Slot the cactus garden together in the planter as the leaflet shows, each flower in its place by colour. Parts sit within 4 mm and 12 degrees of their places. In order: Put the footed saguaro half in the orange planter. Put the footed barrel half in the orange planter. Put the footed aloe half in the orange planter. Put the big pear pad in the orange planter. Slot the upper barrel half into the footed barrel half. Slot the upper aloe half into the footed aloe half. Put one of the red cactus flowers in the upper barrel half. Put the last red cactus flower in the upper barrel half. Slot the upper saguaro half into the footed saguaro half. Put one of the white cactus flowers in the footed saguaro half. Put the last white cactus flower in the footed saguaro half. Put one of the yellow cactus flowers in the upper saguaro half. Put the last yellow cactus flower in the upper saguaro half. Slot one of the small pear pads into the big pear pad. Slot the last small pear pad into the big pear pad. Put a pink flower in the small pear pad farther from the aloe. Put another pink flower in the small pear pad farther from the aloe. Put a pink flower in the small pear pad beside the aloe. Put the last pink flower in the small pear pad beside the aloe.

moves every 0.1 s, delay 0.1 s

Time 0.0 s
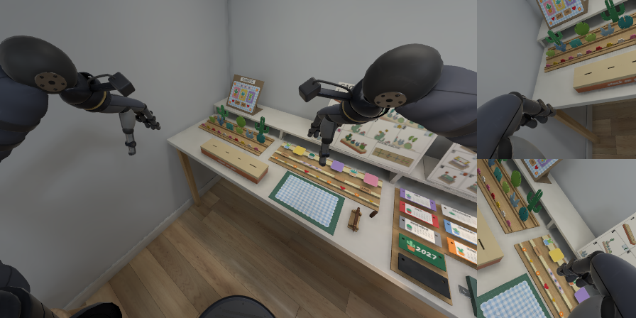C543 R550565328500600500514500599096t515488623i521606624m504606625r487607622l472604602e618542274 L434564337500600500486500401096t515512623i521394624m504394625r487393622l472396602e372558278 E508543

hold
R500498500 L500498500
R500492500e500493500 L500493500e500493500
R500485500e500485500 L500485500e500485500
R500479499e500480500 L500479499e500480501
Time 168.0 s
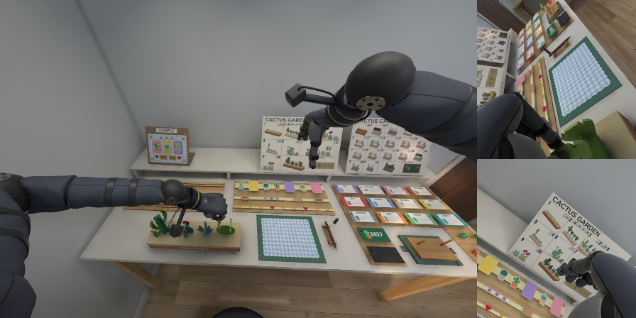C541 R545565331500600500508500600096t515488623i521606624m504606625r487607622l472604602e615543281 L481640322507599515401508493000t515462625i516447626m507455564r490459558l479459552e384564291 E505541

L500505500
L500506500
hold
hold
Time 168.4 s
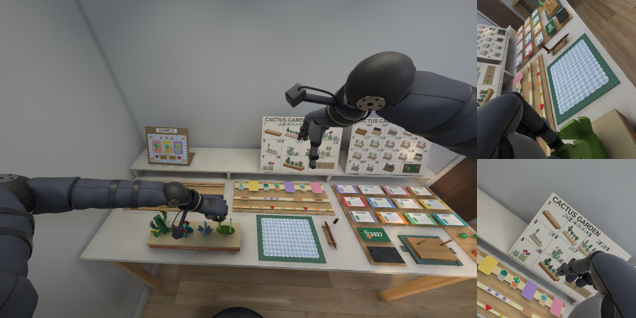C541 R545565331500600500508500600096t515488623i521606624m504606625r487607622l472604602e615543281 L481642322506599515401507492000t515462625i516447626m507455564r490459558l479459552e384566292 E505541

Lt502491497i501508497r499499499
hold
L500501499
L500505499
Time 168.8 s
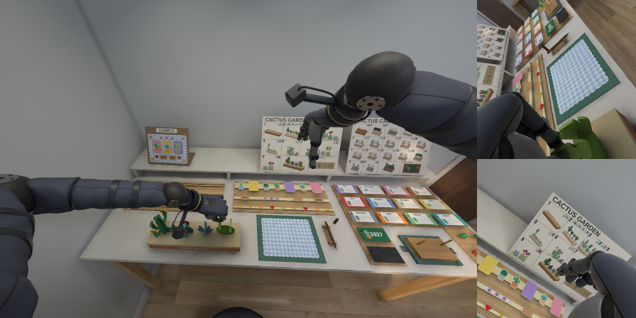C541 R545565331500600500508500600096t515488623i521606624m504606625r487607622l472604602e615543281 L481642322506599515401507492000t515461625i516447626m507455564r490458557l478459552e384566292 E505541

L499510500
L499512500e502502502
L500510500
L501507500
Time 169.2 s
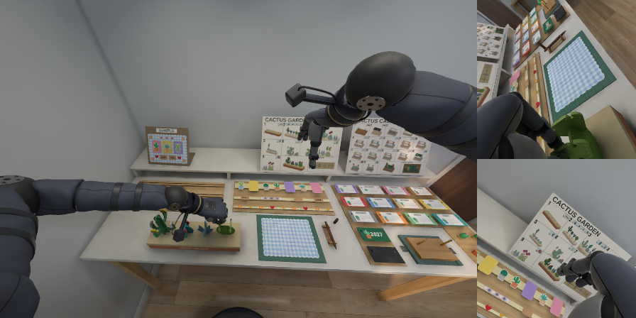C541 R545565331500600500508500600096t515488623i521606624m504606625r487607622l472604602e615543281 L481647321506599515401507492000t515461625i516447626m507455564r490458557l478459552e385567292 E505541

L500506499
hold
hold
hold
Lt501496499i501504499
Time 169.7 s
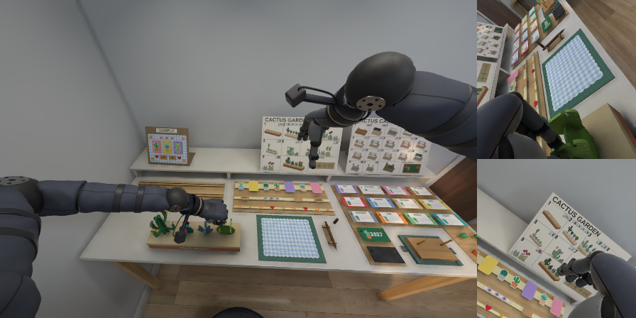C541 R545565331500600500508500600096t515488623i521606624m504606625r487607622l472604602e615543281 L481648321506599515401507492000t515461625i516447626m507455564r489458557l478459552e386568293 E505541

Lt499500500i500501500
Lt500502500i500499500
Lt500503500i499498500
Lt501504500i500496500
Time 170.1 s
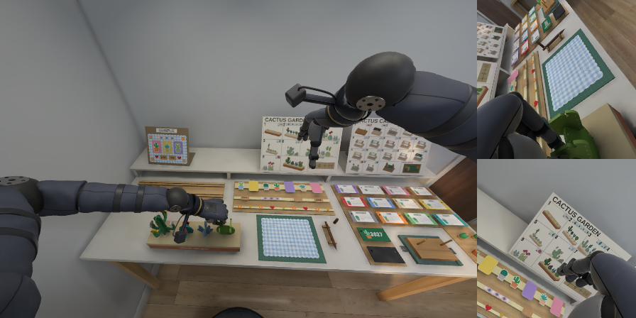C541 R545565331500600500508500600096t515488623i521606624m504606625r487607622l472604602e615543281 L481648321506599515401507492000t514463625i516446626m507455564r489458557l478459552e386568293 E505541

Lt500506499i499492499m500500502r500500502l500500502
Lt500504500m500501505
Li499495500m500500504r500502506l500502505
Lm500501506
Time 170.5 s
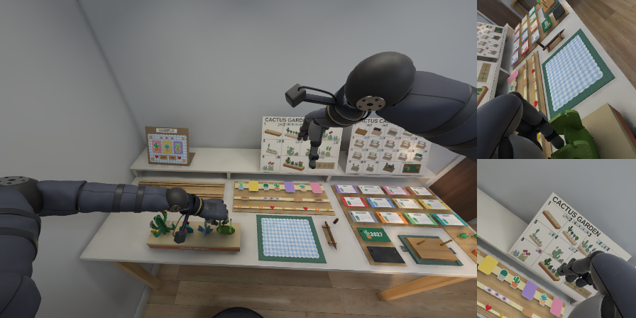C541 R545565331500600500508500600096t515488623i521606624m504606625r487607622l472604602e615543281 L481648321506599515401507492006t515468624i516439625m507456568r490458559l478459554e386568293 E505541

Lm500501505r500500504l500500503
L500496500i500501500r500500502l501500502
L500490500r500500502l501500502
L494485503500499500500m499500501
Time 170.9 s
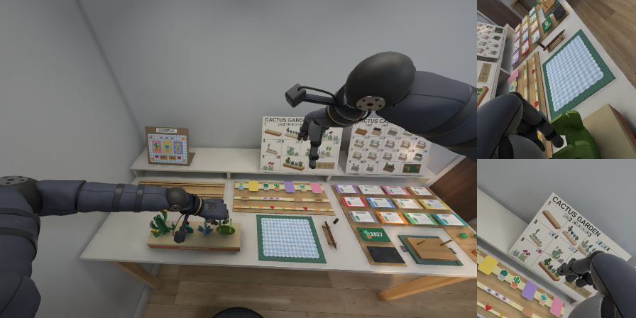C541 R545565331500600500508500600096t515488623i521606624m504606625r487607622l472604602e615543281 L481647321506599515401507492006t515469625i515438626m507457573r490459564l478460558e385568292 E505541

L483483507499497499500r500500502
L472486512498492499500
L465493516497486498500
L463499517497483498500m500500501
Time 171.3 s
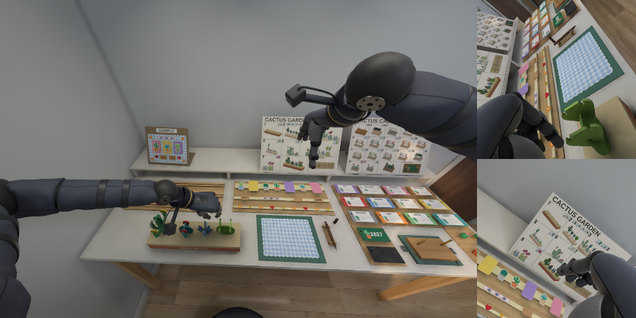C541 R545565331500600500508500600096t515488623i521606624m504606625r487607622l472604602e615543281 L472641325506599513402508484006t515469625i515438626m506457574r490459566l479461559e380564288 E505541

L463502517496482498500
L464503517496481498500
L465503516496481498500e489496483
L465504516497482498500
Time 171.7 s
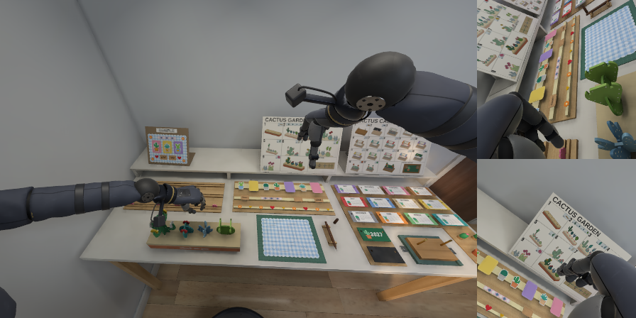C541 R545565331500600500508500600096t515488623i521606624m504606625r487607622l472604602e615543281 L457642332507599509410510457006t515469625i515438626m506457574r490459566l479461559e373563278 E505541

L464504516497482498500
L464505516496481498500
L464506517496481497500
L465506517497482498500
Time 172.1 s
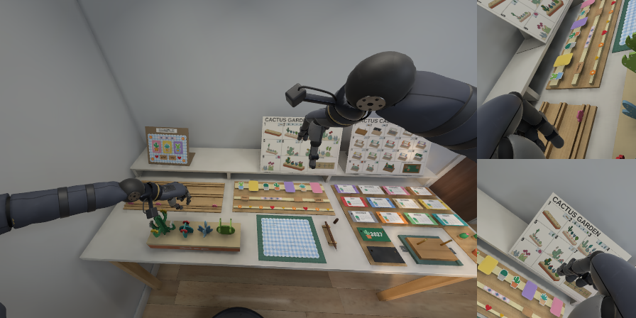C541 R545565331500600500508500600096t515488623i521606624m504606625r487607622l472604602e616543281 L439644340509599505429510430006t515469625i515438626m506457574r490459566l479461559e369562270 E505541

L464507516497482498500
L465508516496482498500
L465508516496481498500
L465509515497481498500
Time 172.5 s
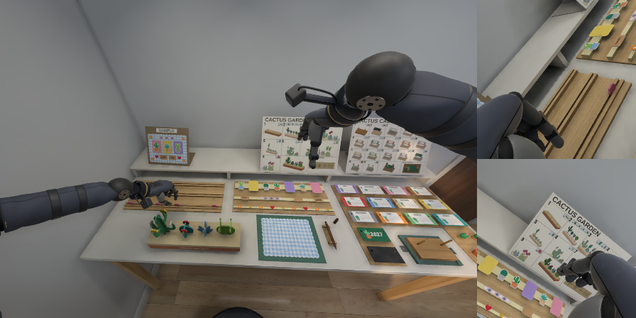C541 R545565331500600500508500600096t515488623i521606624m504606625r487607622l472604602e615543281 L426647346511599502448508415006t515469625i515438626m506457574r490459566l479461559e368563268 E505541

L465510515497481498500e500500500
L465511516496482498500e502501504
L466512516496482498500e503503506
L466515515497482498500e504506508
